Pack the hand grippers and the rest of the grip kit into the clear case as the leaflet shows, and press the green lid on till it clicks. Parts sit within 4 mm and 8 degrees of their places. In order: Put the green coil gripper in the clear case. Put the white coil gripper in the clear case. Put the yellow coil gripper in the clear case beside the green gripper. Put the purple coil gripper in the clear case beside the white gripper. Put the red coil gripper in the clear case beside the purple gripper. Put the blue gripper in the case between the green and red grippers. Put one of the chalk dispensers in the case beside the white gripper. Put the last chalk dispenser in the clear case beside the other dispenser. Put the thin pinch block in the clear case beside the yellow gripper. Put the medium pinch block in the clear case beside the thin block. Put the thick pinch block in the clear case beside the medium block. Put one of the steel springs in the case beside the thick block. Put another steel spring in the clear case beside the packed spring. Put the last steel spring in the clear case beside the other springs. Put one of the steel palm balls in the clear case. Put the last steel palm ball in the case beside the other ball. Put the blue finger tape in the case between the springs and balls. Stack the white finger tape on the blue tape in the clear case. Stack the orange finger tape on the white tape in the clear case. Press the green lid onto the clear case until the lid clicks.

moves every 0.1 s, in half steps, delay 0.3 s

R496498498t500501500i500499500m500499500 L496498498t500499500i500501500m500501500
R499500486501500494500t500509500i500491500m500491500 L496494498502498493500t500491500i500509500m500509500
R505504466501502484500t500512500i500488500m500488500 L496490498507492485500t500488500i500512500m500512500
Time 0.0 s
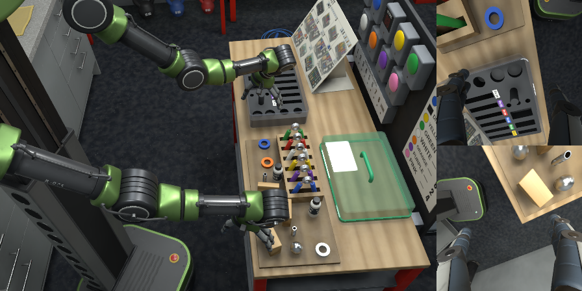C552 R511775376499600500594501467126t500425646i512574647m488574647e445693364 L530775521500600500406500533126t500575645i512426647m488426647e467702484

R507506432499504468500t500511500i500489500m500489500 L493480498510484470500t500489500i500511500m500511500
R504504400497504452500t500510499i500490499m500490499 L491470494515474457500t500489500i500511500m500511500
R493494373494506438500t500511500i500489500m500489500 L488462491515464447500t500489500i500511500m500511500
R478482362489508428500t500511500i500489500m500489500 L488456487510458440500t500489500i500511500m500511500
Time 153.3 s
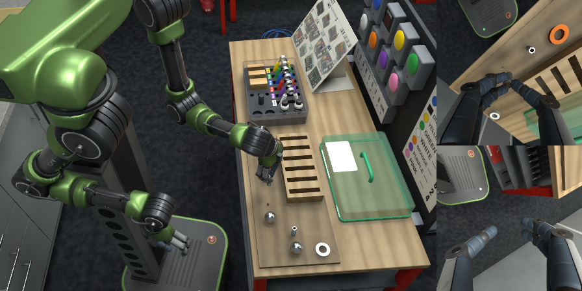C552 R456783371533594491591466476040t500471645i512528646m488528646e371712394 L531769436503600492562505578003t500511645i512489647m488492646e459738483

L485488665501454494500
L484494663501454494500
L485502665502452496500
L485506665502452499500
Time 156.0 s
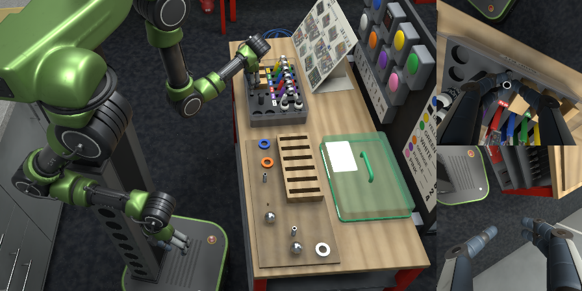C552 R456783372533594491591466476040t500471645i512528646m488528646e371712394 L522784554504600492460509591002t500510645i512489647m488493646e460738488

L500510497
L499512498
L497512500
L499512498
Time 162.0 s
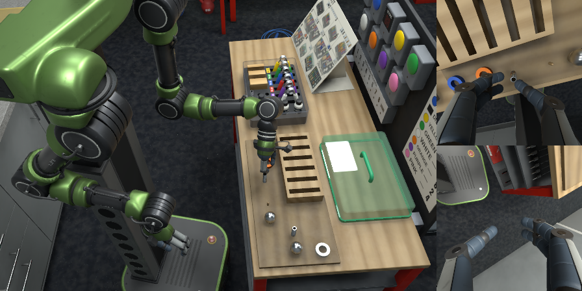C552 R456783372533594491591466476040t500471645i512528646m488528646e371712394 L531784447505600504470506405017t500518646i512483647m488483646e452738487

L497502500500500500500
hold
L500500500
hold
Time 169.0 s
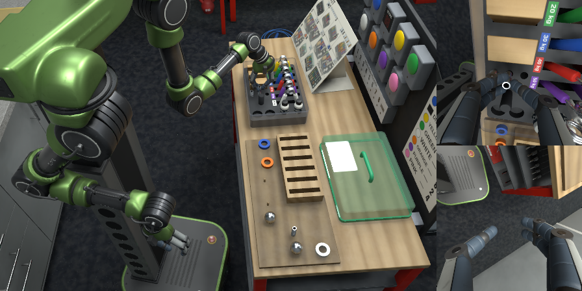C552 R456783372533594491591466476040t500471645i512528646m488528646e371712394 L531786553492600499600508506002t500509645i512491646m488489647e460738489

L499512498
L499514498
L500514500
L499510498
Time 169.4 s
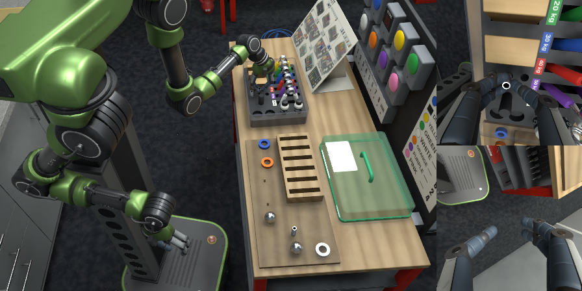C552 R456783372533594491591466476040t500471645i512528646m488528646e371712394 L531788553492600499600508506002t500509645i512491646m488489647e460738489

L499506498
hold
hold
hold
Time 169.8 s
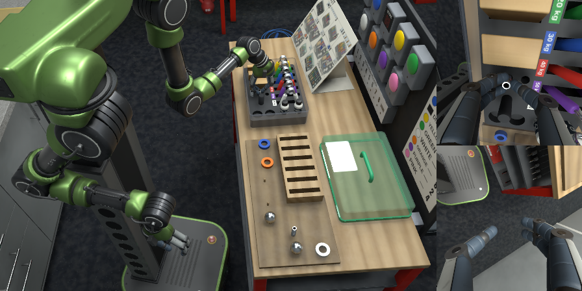C552 R456783372533594491591466476040t500471645i512528646m488528646e371712394 L531791553492600499600508506002t500509645i512491646m488489647e460738489

Lt500494498i500505498m500508497
Lt500498499i500502499m500503499
Lt500501500i500499500m500499500
Lt500502500i500498500m500498500
Lt500503500i500496500m500496500
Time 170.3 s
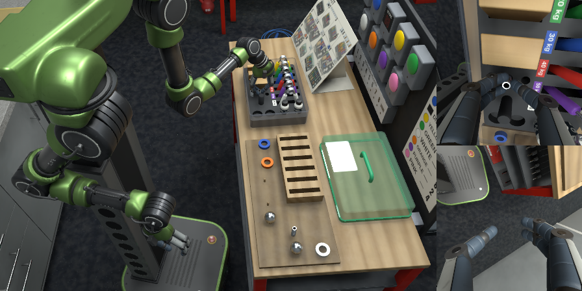C552 R456783372533594491591466476040t500471645i512528646m488528646e371712394 L531791553492600499600508506003t500510646i512491646m488488647e460738489

hold
Lt500502500i500497500m500497500
Lt500502500m500499500
L502496499m500501500
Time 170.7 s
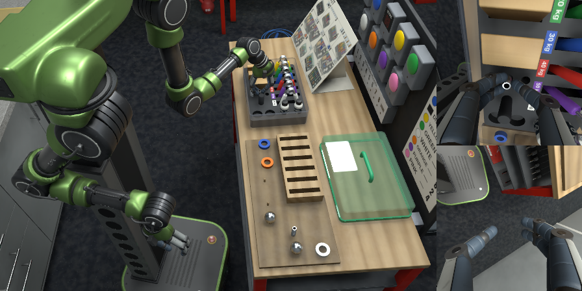C552 R456783372533594491591466476040t500471645i512528646m488528646e371712394 L531791553492600499600508506009t500513646i512487647m488485647e460738489

L502476499m500502500
L502452496t500504500i500497500m500499500
L503418480499506498500
L506398461499512498500
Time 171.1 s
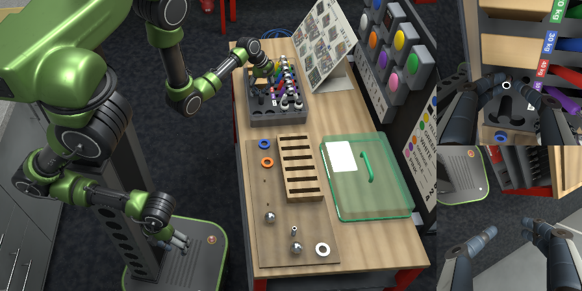C552 R456783372533594491591466476040t500471645i512528646m488528646e371712394 L531790553492600499600508506012t500515646i512486647m488485647e460738489

L509400421499518498500
L513416386499524498500
L514440358499528498500
L516458347499530498500
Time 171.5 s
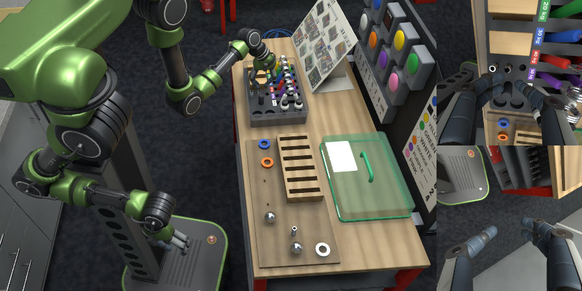C552 R456783372533594491591466476040t500471645i512528646m488528646e371712394 L533775547493600499600507500018t500518646i512483647m488483647e460738488

L516476339497532500500
L517486338497534500500
L519492337497536500500
L519496337499538498500
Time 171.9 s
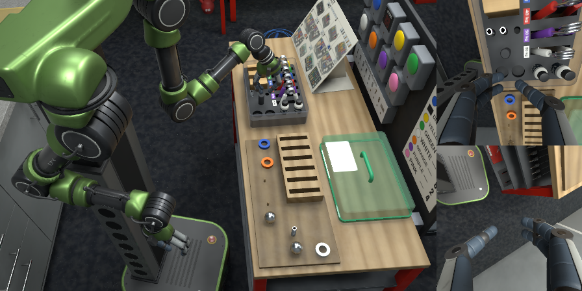C552 R456783372533594491591466476040t500471645i512528646m488528646e371712393 L535767523494600500598506484018t500518646i512483647m488483647e452738483

L519500337499540498500
L518504335497540500500
L518506335496540498500
L519510337496540498500
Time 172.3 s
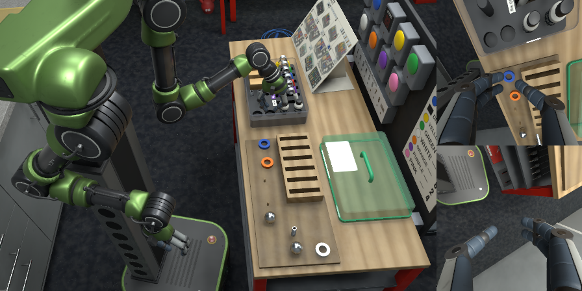C552 R456783372533594491591466476040t500471645i512528646m488528646e371712393 L539766496494600502593506463018t500518646i512483647m488483647e446738483

L519512337497540500500
L519514337497540500500
L519514337499540498500
L519516337499538498500
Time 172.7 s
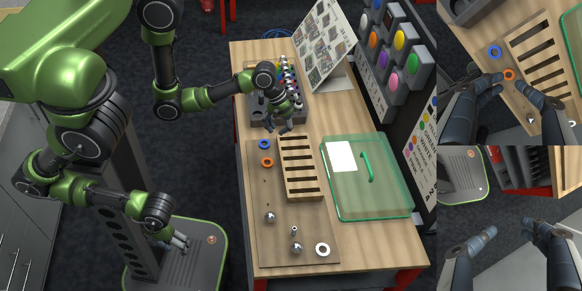C552 R456783372533594491591466476040t500471645i512528646m488528646e371712393 L542767469495600502582505443018t500518646i512483647m488483647e449738486

L519520337499538498500
L519522337497536500500
L519526337497534500500
L519528337497534500500
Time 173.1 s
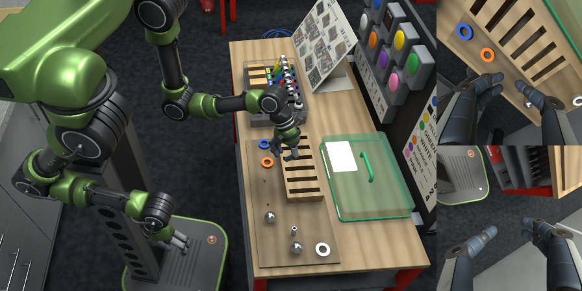C552 R456783372533594491591466476040t500471645i512528646m488528646e371712393 L545769442496600504567505426018t500518646i512483647m488483647e459738484

L518536340497532500500
L518542345497528500500
L515550362499524498500
L512552384499520498500
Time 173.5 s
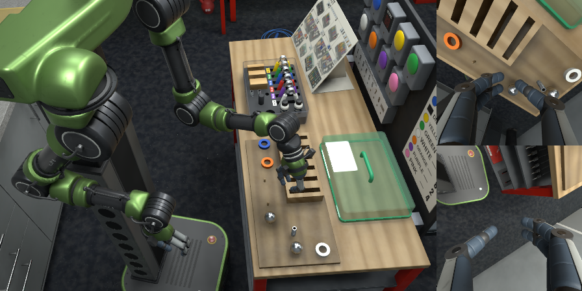C552 R456783371533594491591466476040t500471645i512528646m488528646e371712393 L548774415497600505551505414018t500518646i512483647m488483647e471737475

L507552422
L504544455
L503530480
L500516493
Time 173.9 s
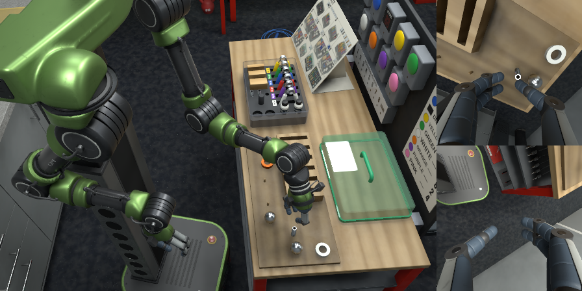C552 R456783371533594491591466476040t500471645i512528646m488528646e371712393 L550782394498600505540506409018t500518646i512483647m488483647e480733465

hold
hold
hold
hold
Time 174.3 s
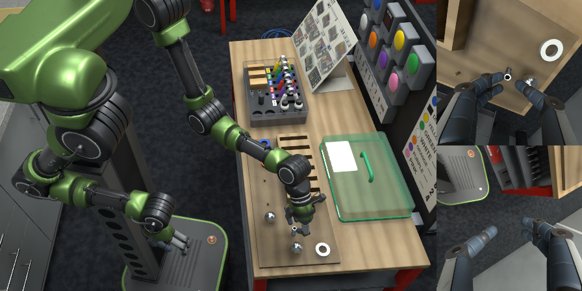C552 R456783371533594491591466476040t500471645i512528646m488528646e371712394 L551786392498600505540505408018t500518646i512483647m488483647e481733463

hold
hold
L500498503
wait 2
L497516502501502502500
L498532504
L498540504
L498538504t500495500i500504500m500505500
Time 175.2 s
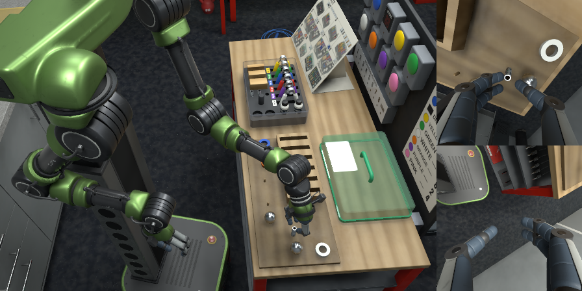C552 R456783371533594491591466476040t500471645i512528646m488528646e371712394 L551787392498600504540505408018t500518646i512483647m488483647e481733463

L498526501t500494500i500505500
Lt500494500i500505500m500506500
Lt500494500i500505500m500506500
Lt500494500i500505500m500506500
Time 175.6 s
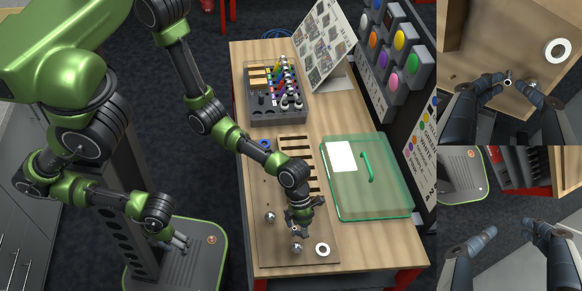C552 R456783371533594491591466476040t500471645i512528646m488528646e371712394 L551793392497600505539506408015t500516646i512484647m488485647e481733463

Lt500499500i500505500m500501500
Lt500496498i500502499m500503498
Lt500492496i500505498m500506497
Lt500489495i500505497m500508497
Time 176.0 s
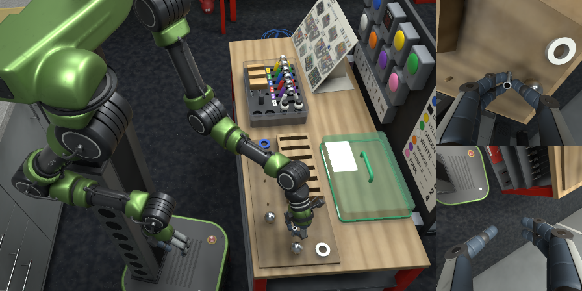C552 R456783371533594491591466476040t500471645i512528646m488528646e371712394 L551794392497600505539506408005t500511647i512489647m488489648e481732463

Lt500492496m500506497
L498496501t500493497
L498478501
L498454504m500506498
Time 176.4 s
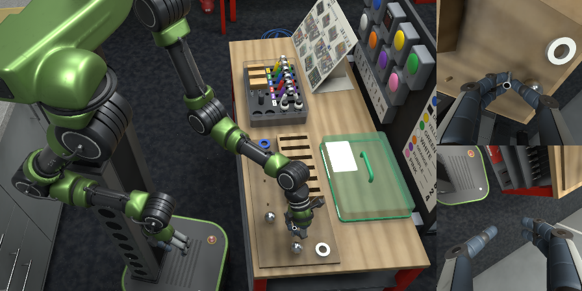C552 R456783371533594491591466476040t500471645i512528646m488528646e371712394 L551794392497600505539506408003t500510645i512489647m488489647e481733463

L498420511500496500500
L498394524500490500500
L494384556500484500500
L492392590500480500500t500492497i500506498m500508497
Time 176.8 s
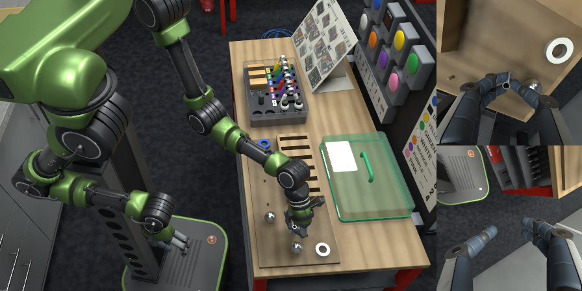C552 R456783371533594491591466476040t500471645i512528646m488528646e371712394 L551790392497600505539505408003t500510645i512489646m488489647e481733464

L490414624500476500500t500491496i500506497
L490436644501472502500i500507497m500509497
L490456654501470502500
L488468658501468502500
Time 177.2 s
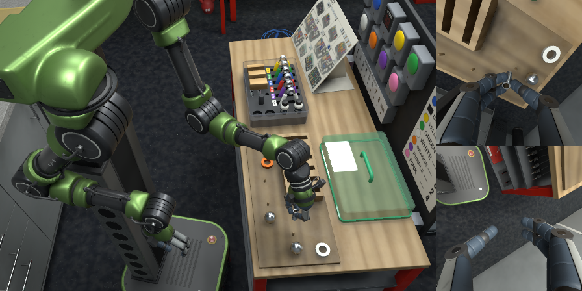C552 R456783371533594492591466476040t500471645i512528646m488528646e371712394 L550772402497600504547505412003t500510645i512490646m488489647e477735470

L489478660501466502500
L487482661501466502500
L487488661501464502500
L487490661502464503500
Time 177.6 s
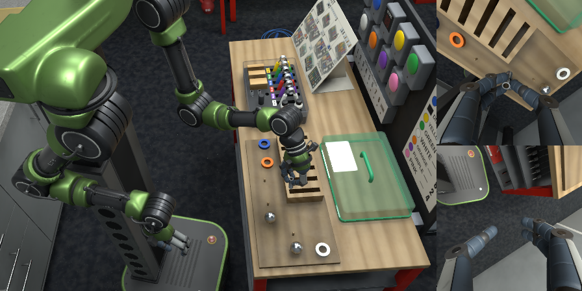C552 R456783372533594491591466476040t500471645i512528646m488528646e371712394 L548764427496600503562504421002t500509645i512490646m488490647e467738480

L488492663504462502500
L488494663504462502500
L488496663503462500500
L489500660501462502500
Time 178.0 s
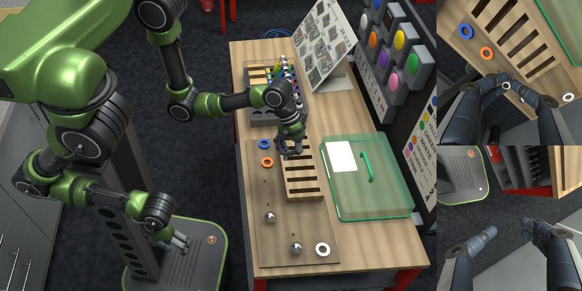C552 R456783372533594491591466476040t500471645i512528646m488528646e371712394 L546762454495600502576505436002t500509645i512490646m488490647e458738485

L490500662502462503500
L488502663502464503500
L488504663504464502500
L488506663504464502500
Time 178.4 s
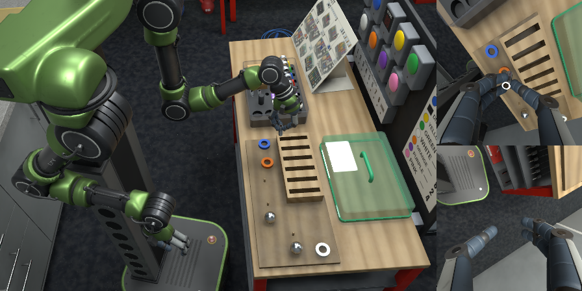C552 R456783372533594491591466476040t500471645i512528646m488528646e371712394 L545761481494600500589506454002t500509645i512490646m488490647e453738485

L489510660504464502500
L490512662504466502500
L490518662504468502500
L489526660504470502500
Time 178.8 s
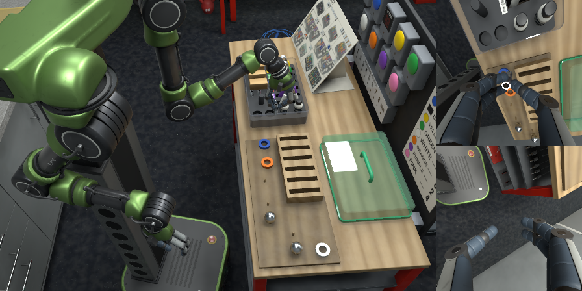C552 R456783372533594491591466476040t500471645i512528646m488528646e371712394 L543762508492600500596507473002t500509645i512490646m488490647e457738485

L488540656504472502500
L490556644504474502500
L492574613504478502500
L493586578503482500500
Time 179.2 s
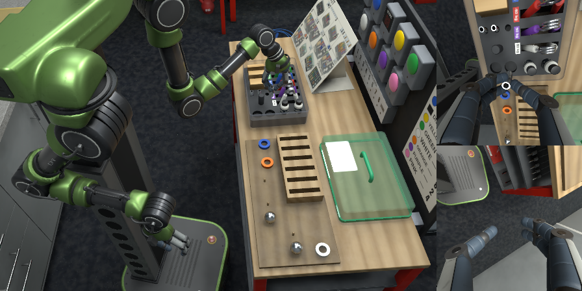C552 R456783372533594491591466476040t500471645i512528646m488528646e371712394 L541765534491600499599509492002t500509645i512490646m488490647e464738491

L496578542
L497562520
L499536506503498500500
L498518501
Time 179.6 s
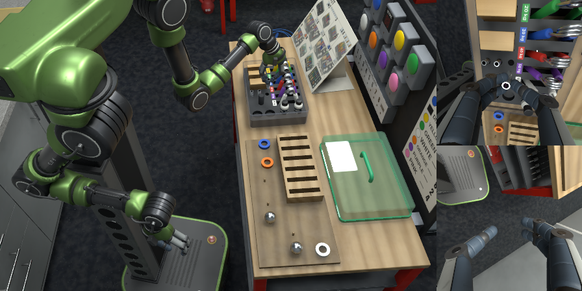C552 R456783372533594491591466476040t500471645i512528646m488528646e371712394 L540777553490599498599510504002t500509645i512490646m488490647e466737495

hold
hold
hold
hold
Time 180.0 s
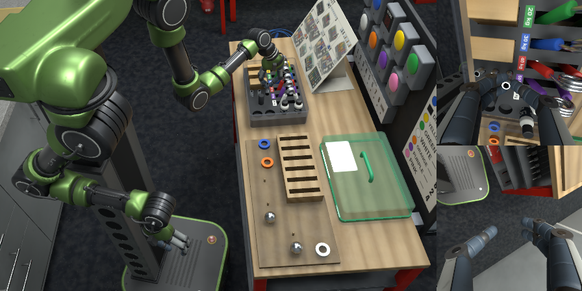C552 R456783372533594491591466476040t500471645i512528646m488528646e371712394 L540783554490599499599510506002t500509645i512490646m488490647e466737494

hold
hold
L499498496
hold
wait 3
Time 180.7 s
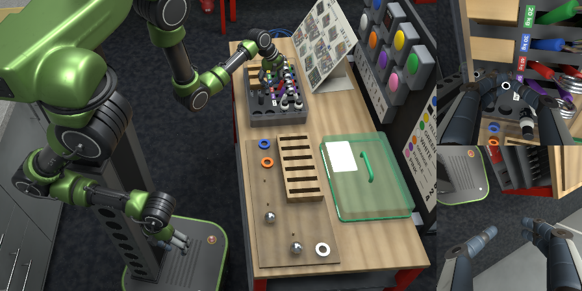C552 R456783372533594491591466476040t500471645i512528646m488528646e371712394 L540783554490599499599510506002t500509645i512490646m488490647e466738494

L499500498497500500500
L499500498496500501500
L499502498494500502500
L499506498
L500508500
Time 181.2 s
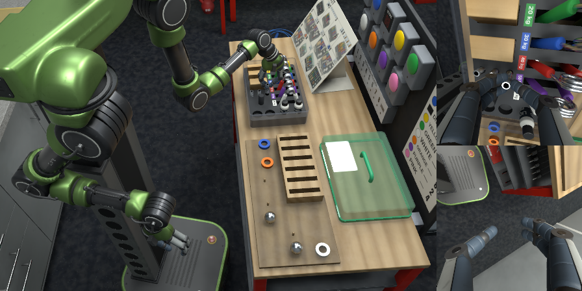C552 R456783372533594491591466476040t500471645i512528646m488528646e371712394 L540784554490599498599510506002t500509645i512490646m488490647e466737494

L500510500
L499510498
L499512498
L499512498
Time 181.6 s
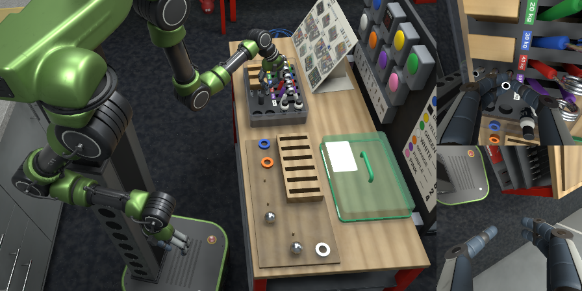C552 R456783372533594491591466476040t500471645i512528646m488528646e371712394 L540785554489599496599511505002t500509645i512490646m488490647e467737495

L500512497
L499512498
L499512498
L499510498
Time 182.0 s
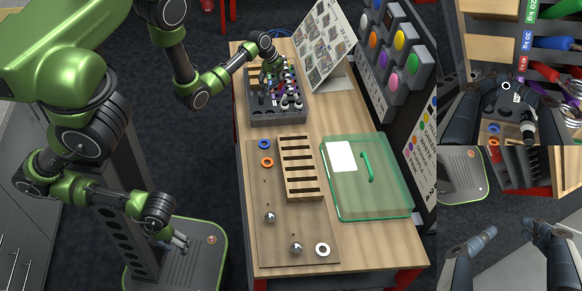C552 R456783372533594491591466476040t500471645i512528646m488528646e371712394 L540787554489599496599511505002t500509645i512490646m488490647e467737495

L500510500
L500510500
L500512500
L499510498
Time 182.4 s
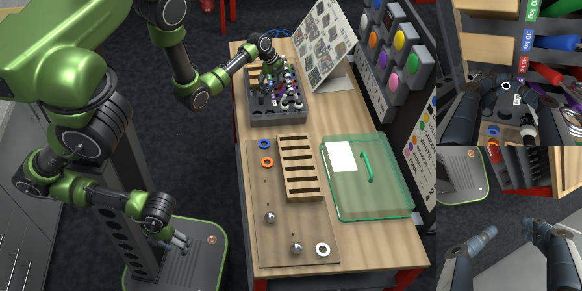C552 R456783372533594491591466476040t500471645i512528646m488528646e371712394 L540789554489599496599511505002t500509645i512490646m488490647e466737495

hold
hold
hold
hold
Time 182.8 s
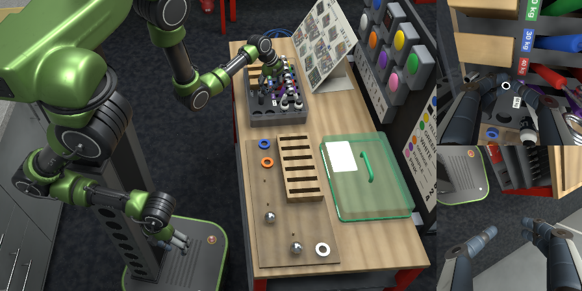C552 R456783372533594491591466476040t500471645i512528646m488528646e371712394 L540791554489599496599511505002t500509645i512490646m488490647e466737495

Lt500495498i500504499m500505498
Lt500501500i500499500m500500499
Lt500506500i500496500m500496499
Lt500506500i500496500
Lt500505500m500496500
L499494498
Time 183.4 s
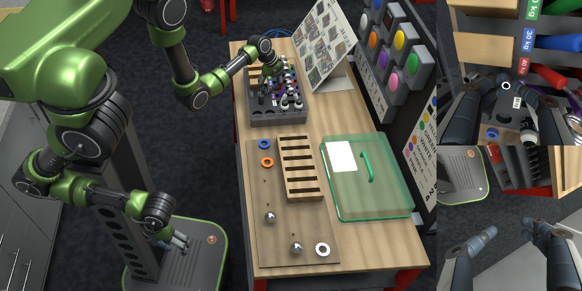C552 R456783372533594491591466476040t500471645i512528646m488528646e371712394 L540791554489599496599511505004t500511645i512489647m488489647e466737495

L500478500t500500501m500499500
L500454497t500505500i500495500m500495500
L501422484499510498500t500513500i500487500m500487500
L501400464498524497500t500516500i500484500m500484500
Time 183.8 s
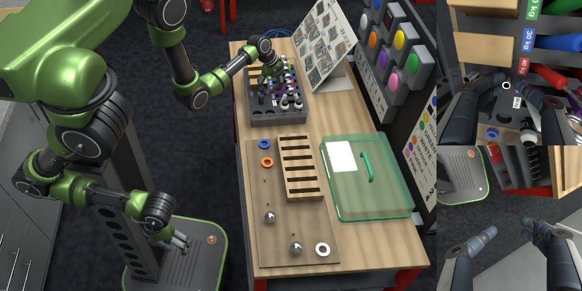C552 R456783372533594491591466476040t500471645i512528646m488528646e371712394 L540791554489599496599511505014t500516645i512485646m488485646e466737495

L498402427496538495500t500512500
L495416392495548496500
L492440364495556496500
L490458351495562496500
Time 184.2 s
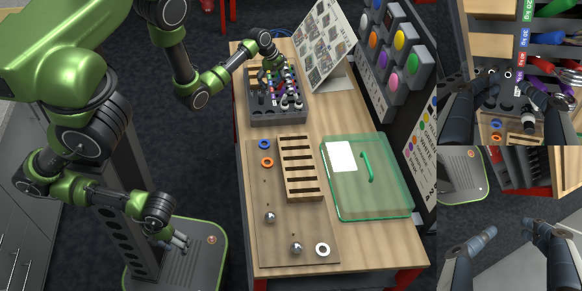C552 R456783372533594491591466476040t500471645i512528646m488528646e371712394 L540778550490599497600510498038t500529646i512473647m488473646e466738494

L488472345495568496500
L488482342494572495500
L488488342494574495500
L487492341494576495500
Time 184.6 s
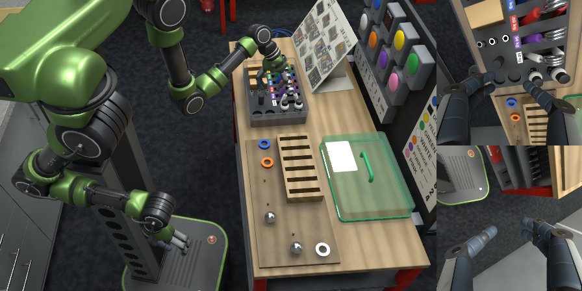C552 R456783372533594491591466476040t500471645i512528646m488528646e371712393 L539768529492600498594507466046t500532646i512469647m488469646e460738487

L488494340494578495500
L488498340495580496500
L490500341495582496500
L488502342495584496500
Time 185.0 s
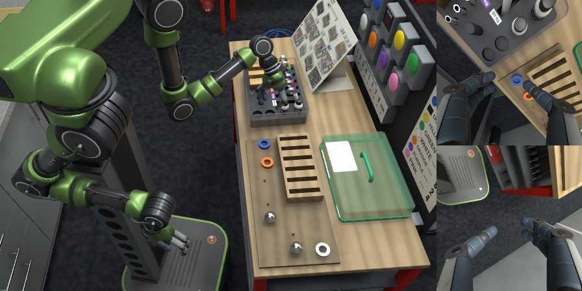C552 R456783372533594491591466476040t500471645i512528646m488528646e371712393 L537766503494600499571504430046t500532646i512469647m488469646e453738484

L488504342495584496500
L490504341495582496500
L488508340495580496500
L488510340498578497500
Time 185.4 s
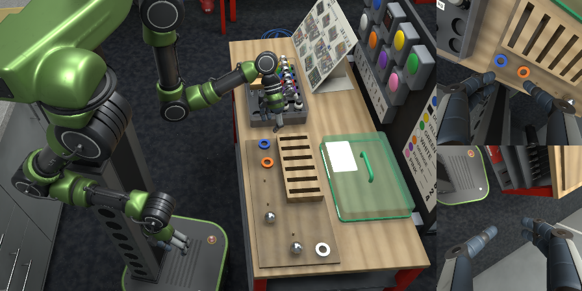C552 R456783372533594491591466476040t500471645i512528646m488528646e371712393 L536766476496600500531502405046t500532646i512469647m488469646e452738485

L488514340498578497500
L490516341498576497500
L488524342498572497500
L489532344499568498500
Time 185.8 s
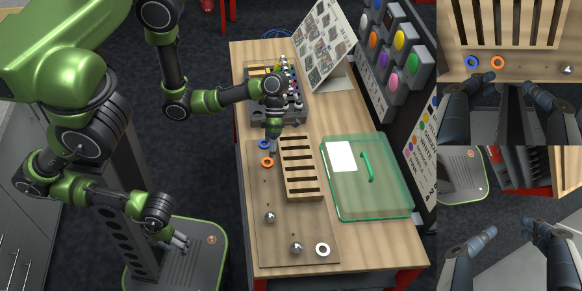C552 R456783372533594491591466476040t500471645i512528646m488528646e371712393 L534767450498600501486501401046t500532646i512469647m488469646e459738485

L489550354499562498500
L491568367499558498500
L491586400499548498500
L493592433499538498500
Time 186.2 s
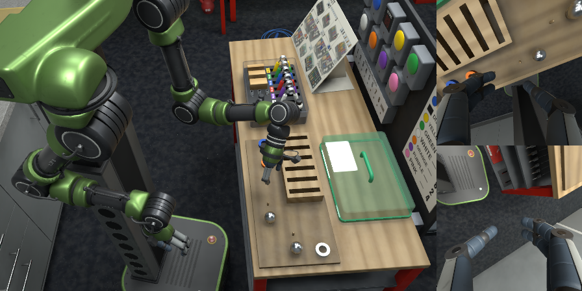C552 R456783372533594491591466476040t500471645i512528646m488528646e371712393 L533771424500600502447502415046t500532646i512469647m488469646e470737477

L495582466498524501500
L498562487
L498536497
L498516501499502498500
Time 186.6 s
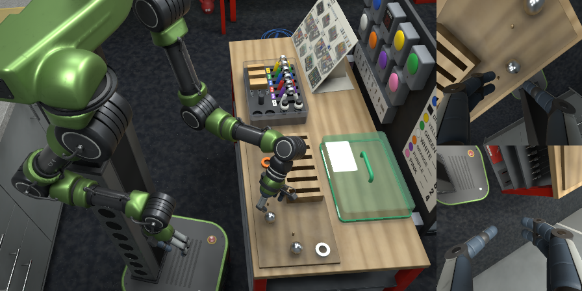C552 R456783371533594491591466476040t500471645i512528646m488528646e371712393 L531785408502600502426503432046t500532646i512469647m488469646e476735471

hold
hold
hold
hold
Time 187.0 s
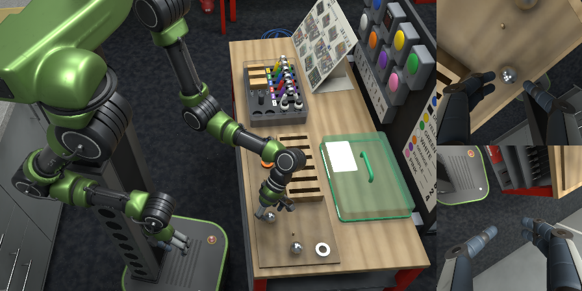C552 R456783371533594491591466476040t500471645i512528646m488528646e371712394 L531791407501600501424502435046t500532646i512469647m488469646e476735470

hold
hold
L500500503
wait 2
L498516501
L498532501
L498542501
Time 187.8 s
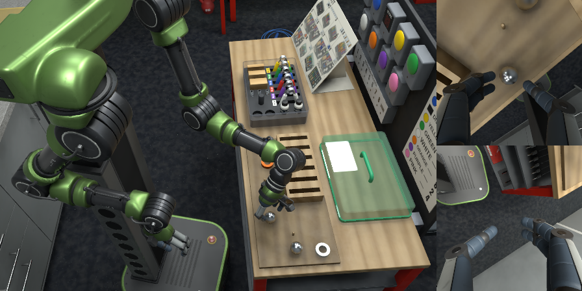C552 R456783371533594491591466476040t500471645i512528646m488528646e371712394 L532791407502600501424502435046t500532646i512469647m488469646e476735470

L498540501t500496500i500504500m500504500
L500528500t500495500i500505500
Lt500495500i500505500m500504500
Lt500495500i500505500m500504500
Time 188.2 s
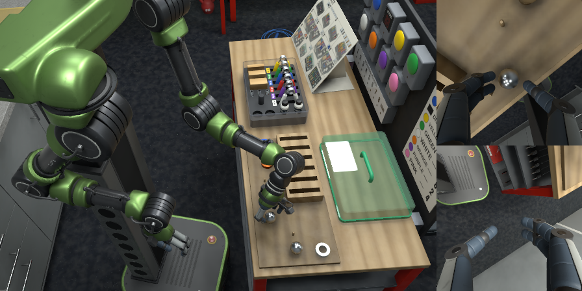C552 R456783371533594491591466476040t500471645i512528646m488528646e371712394 L531797407501600501424502435045t500532646i512469647m488469646e476735470

Lt500495500i500505500m500504500
Lt500499500i500505500m500504500
Li500500499m500504501
Lt500495499i500504499m500502500
Lt500486495i500510497m500508497
